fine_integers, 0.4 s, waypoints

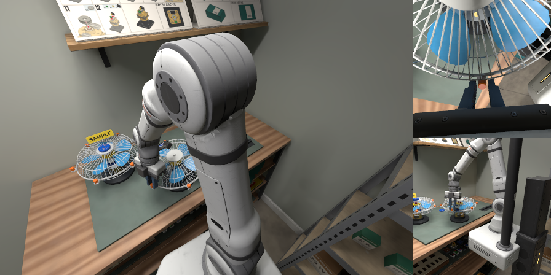R 397 142 155, -11 17 -98, -85 -52 0, 20. Base. Camera -3 111 707, 66 -35 -67, -47 -88 0
39683,14181,15539,-26438,14825,2742,1994,0,0,0

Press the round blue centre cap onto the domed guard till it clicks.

39683,14181,15939,-26286,14894,2715,2881,32,-1,2
